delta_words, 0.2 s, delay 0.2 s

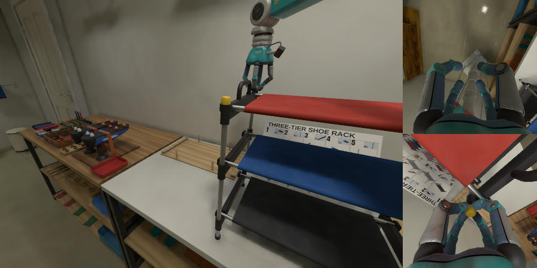R 194 57 556, 1 100 2, -87 0 49, 12, tips 0 -12 120, 14 0 120, 0 14 120, -12 0 120. L -354 -7 20, -17 98 -8, -44 0 90, 40, tips 0 27 123, 27 0 123, 0 -27 123, -26 0 123. Base. Head -26 23. Camera 497, 0 39 92, 100 0 0

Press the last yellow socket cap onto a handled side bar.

R down 7 near 1 tipnear 1 close 12t500504497i493500497m500493497r507500497 L away 2 tipaway 0 open 1t500500500i500500500m500500500r500500500 B500500500
